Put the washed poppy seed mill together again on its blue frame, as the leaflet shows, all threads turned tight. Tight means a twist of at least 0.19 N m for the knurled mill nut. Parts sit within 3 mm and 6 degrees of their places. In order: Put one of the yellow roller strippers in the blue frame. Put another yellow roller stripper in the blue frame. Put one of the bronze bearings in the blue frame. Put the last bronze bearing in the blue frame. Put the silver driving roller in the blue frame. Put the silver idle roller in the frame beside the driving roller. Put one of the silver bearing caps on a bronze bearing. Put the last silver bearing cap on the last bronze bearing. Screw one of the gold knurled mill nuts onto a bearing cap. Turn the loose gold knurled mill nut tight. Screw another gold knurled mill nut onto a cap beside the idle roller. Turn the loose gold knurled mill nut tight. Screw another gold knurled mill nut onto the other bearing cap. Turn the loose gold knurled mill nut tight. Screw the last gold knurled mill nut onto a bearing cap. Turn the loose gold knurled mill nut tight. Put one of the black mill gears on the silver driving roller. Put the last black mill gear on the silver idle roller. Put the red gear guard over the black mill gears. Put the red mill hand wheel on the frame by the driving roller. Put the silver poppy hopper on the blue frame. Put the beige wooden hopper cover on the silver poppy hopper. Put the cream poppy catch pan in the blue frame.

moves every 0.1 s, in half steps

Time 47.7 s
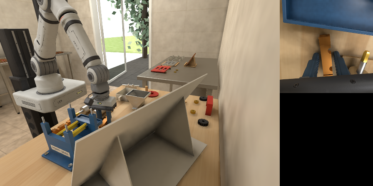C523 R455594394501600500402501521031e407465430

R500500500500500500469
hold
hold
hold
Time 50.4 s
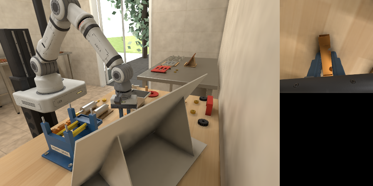C523 R478594396500600500400500505020e419474432

hold
hold
R498506501500500500512
hold
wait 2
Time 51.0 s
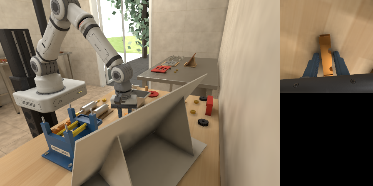C523 R479594396501600500400501505031e419474432

hold
hold
hold
R498488501
R498470501500502500500
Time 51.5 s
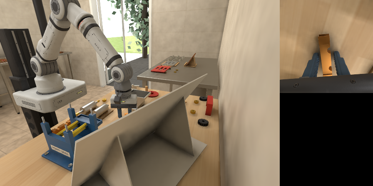C523 R478593396500600500400500505032e419474432

R500454500501512494500
R498454501501526487540
R497466499503546479540
R496476498506562470540
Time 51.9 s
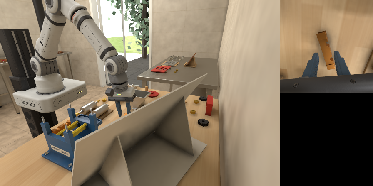C523 R478585396511599500405511528037e413468434

R494482499510572465540
R493484500514572462540
R491488501517568465540
R490488499520560468540
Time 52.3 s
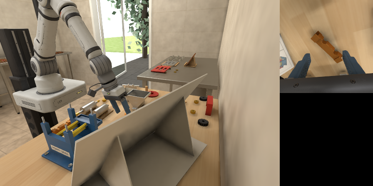C523 R477582397536593498434526571073e405461435

R492490498520552472540
R493492500518544476533
R494492499519540478500
R493492500519538478500
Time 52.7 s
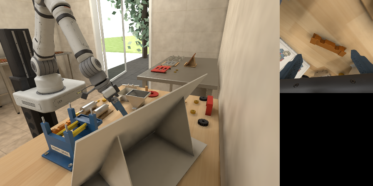C523 R475581396551586497464525590109e400459435

R494494502523536477500
R494494502525538476500
R494494502530542473500
R491494501532542472500
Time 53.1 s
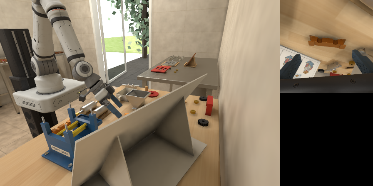C523 R474579397564577496493511599110e398458433

R494504499525532476500
R502516499516520485500
R504516499
R501508502503502498500
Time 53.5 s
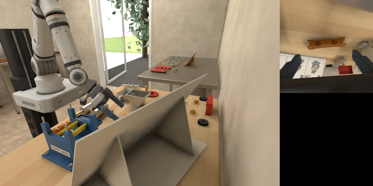C523 R474582397571570495506501600110e399460430

hold
hold
hold
R509510499
R516524499501498502500
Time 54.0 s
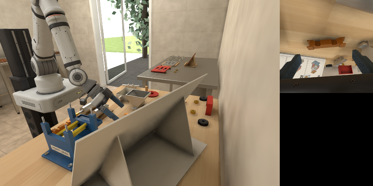C523 R474582397571570495506500600110e399460430

R522540500
R522548500
R517542501
R513528501
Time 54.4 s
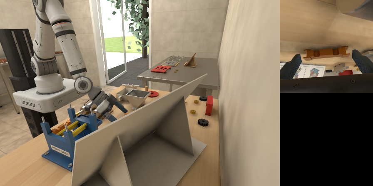C523 R478591397570571497505500600110e406467426

R507512500
hold
hold
R500502500500500500460
